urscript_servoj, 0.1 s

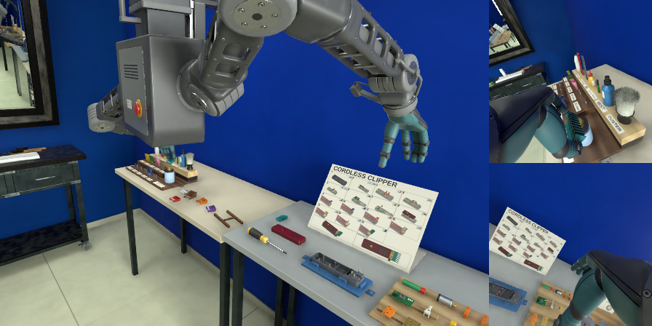R joints 38 126 -49 124 106 -34 8, 392 -509 1341, 0 0 -100, 100 0 0, 96, tips 15 -12 123, 21 106 124, 4 106 125, -13 107 122. L joints -47 45 32 103 10 -65 111, 270 707 1042, 28 11 -95, 19 -98 -5, 27, tips 15 -17 124, 15 -75 125, 6 -44 63, -10 -42 56. Torso joints 618. Base. Camera -301 -877 1534, 54 79 -30, 83 -55 3
servoj([0.6599, 2.2003, -0.8553, 2.1603, 1.8523, -0.5977, 0.1411]) # right
rq_move(0) # right
set_thumb([0.015, -0.012, 0.123]) # right
set_index([0.021, 0.106, 0.124]) # right
set_middle([0.004, 0.106, 0.125]) # right
set_ring([-0.013, 0.107, 0.122]) # right
servoj([-0.8239, 0.7853, 0.5512, 1.8059, 0.1815, -1.1403, 1.9317]) # left
rq_move(182) # left
set_thumb([0.015, -0.017, 0.124]) # left
set_index([0.015, -0.075, 0.125]) # left
set_middle([0.006, -0.044, 0.063]) # left
set_ring([-0.010, -0.042, 0.056]) # left
set_torso([0.618])
set_base([0.000, 0.000, 0.0000])

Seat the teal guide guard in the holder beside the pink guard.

servoj([0.6596, 2.1987, -0.8534, 2.1572, 1.8528, -0.5992, 0.1397]) # right
servoj([-0.8216, 0.7858, 0.5489, 1.8065, 0.1822, -1.1417, 1.9325]) # left
rq_move(221) # left
set_thumb([0.015, -0.030, 0.122]) # left
set_index([0.016, -0.062, 0.123]) # left
set_middle([0.006, -0.045, 0.063]) # left
set_ring([-0.010, -0.043, 0.055]) # left
set_base([-0.011, 0.055, 0.0000])
